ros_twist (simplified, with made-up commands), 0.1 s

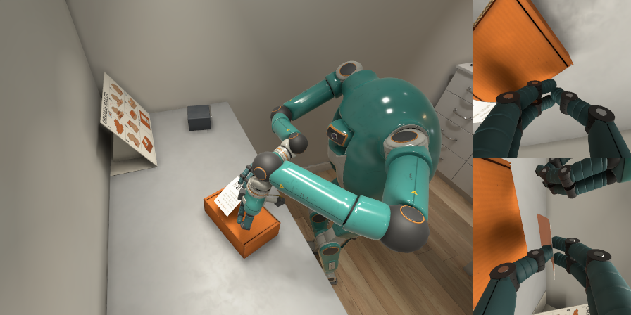R 508 218 173, 79 55 -26, 23 12 96, 0, tips 0 -6 145, 12 6 147, -12 7 146. L 518 348 153, 20 -2 -98, 10 100 0, 0, tips 0 7 145, 12 -3 146, -12 -3 146. Base. Camera 564 807 831, -3 -74 -68, -100 3 2

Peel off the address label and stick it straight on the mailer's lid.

right_twist: {linear: {x: 0.000, y: 0.000, z: 0.000}, angular: {x: 0.00, y: 0.00, z: 0.00}}
right_gripper: {position: 0.000}
right_thumb: {thumb_x: 0.000, thumb_y: 0.000, thumb_z: 0.000}
right_index: {index_x: 0.000, index_y: 0.000, index_z: 0.000}
right_middle: {middle_x: 0.000, middle_y: 0.000, middle_z: 0.000}
left_twist: {linear: {x: 0.000, y: 0.000, z: 0.000}, angular: {x: 0.00, y: 0.00, z: 0.00}}
left_gripper: {position: 0.000}
left_thumb: {thumb_x: 0.000, thumb_y: 0.000, thumb_z: 0.000}
left_index: {index_x: 0.000, index_y: 0.000, index_z: 0.000}
left_middle: {middle_x: 0.000, middle_y: 0.000, middle_z: 0.000}
cmd_vel: {linear: {x: 0.000, y: 0.000}, angular: {z: 0.00}}
